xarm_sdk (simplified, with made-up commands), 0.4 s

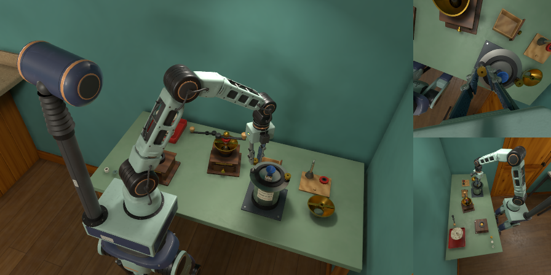R 381 -336 253, 0 1 -100, 64 -77 -1, 24. Base. Camera -604 -461 1274, 69 24 -68, 33 -94 1
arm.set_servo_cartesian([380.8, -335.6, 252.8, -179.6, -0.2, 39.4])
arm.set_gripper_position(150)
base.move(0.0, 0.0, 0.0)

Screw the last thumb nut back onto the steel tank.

arm.set_servo_cartesian([380.9, -334.9, 243.3, -179.6, -0.2, 39.4])
arm.set_gripper_position(108)
base.move(-0.1, -0.1, 0.0)
